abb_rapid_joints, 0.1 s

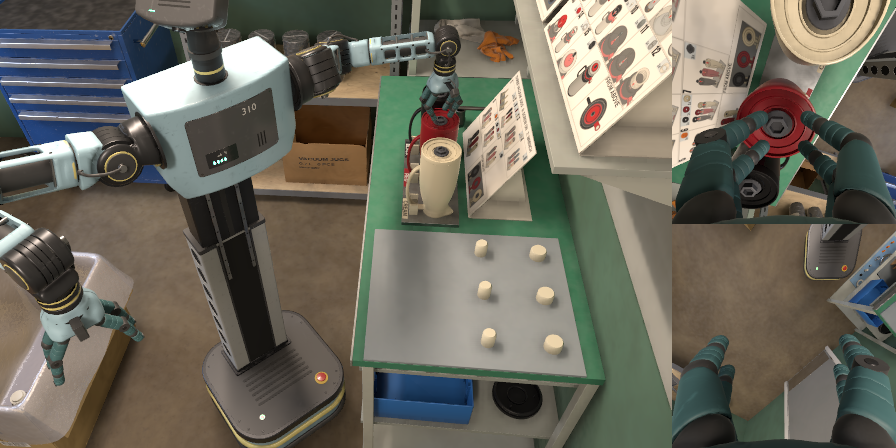R joints 8 106 3 110 -71 95 111, 380 -417 492, 0 0 -100, 0 100 0, 112, tips 19 -66 131, 19 66 131, -19 66 131, -19 -66 131. L joints -60 33 79 94 -115 97 -164, 50 665 289, 0 0 -100, -36 -93 0, 33, tips 19 25 131, 19 -24 131, -19 -24 131, -19 24 131. Torso joints 910. Base. Camera 1029 -362 1284, -58 38 -72, 58 81 -4
T_ROB_R: MoveAbsJ [7.9,105.5,3.5,110.5,-71.4,95.2,110.7], vmax, fine, tool0;
T_ROB_R: g_MoveTo 111.7;
T_ROB_R: Set_thumb [18.6,-65.9,131.2];
T_ROB_R: Set_index [18.6,65.7,131.2];
T_ROB_R: Set_middle [-18.6,65.7,131.2];
T_ROB_R: Set_ring [-18.6,-65.7,131.2];
T_ROB_L: MoveAbsJ [-60.2,32.7,78.6,93.7,-114.6,96.7,-163.5], vmax, fine, tool0;
T_ROB_L: g_MoveTo 32.8;
T_ROB_L: Set_thumb [19.0,24.6,130.7];
T_ROB_L: Set_index [18.6,-24.4,131.0];
T_ROB_L: Set_middle [-18.6,-24.2,131.0];
T_ROB_L: Set_ring [-18.6,24.3,130.8];
Set_torso [909.6];
Set_base [0.0,0.0,0.0];

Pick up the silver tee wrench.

T_ROB_R: MoveAbsJ [7.8,105.5,3.5,110.4,-71.4,95.2,110.7], vmax, fine, tool0;
T_ROB_L: MoveAbsJ [-58.8,27.3,77.9,110.5,-114.9,102.3,-147.5], vmax, fine, tool0;
T_ROB_L: g_MoveTo 33.4;
T_ROB_L: Set_thumb [19.0,25.0,130.6];
T_ROB_L: Set_index [18.6,-25.0,130.9];
T_ROB_L: Set_middle [-18.6,-24.8,131.0];
T_ROB_L: Set_ring [-18.6,24.9,130.8];
